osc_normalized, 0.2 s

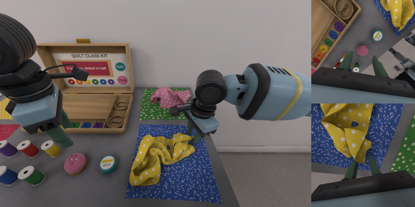R 500 -135 807, 0 1 -100, 94 35 1, 33. L 424 226 928, 0 0 -100, -87 -49 0, 55. Base. Head 0 40. Camera 241 0 1177, 77 0 -64, 0 -100 0

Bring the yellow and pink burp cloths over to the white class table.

[-0.002, 0.004, -0.009, 0.000, 0.000, 0.000, 0.41, 0.000, 0.000, 0.000, 0.000, 0.000, 0.000, -0.01, 0.000, 0.000, 0.000, 0.000, 0.000]
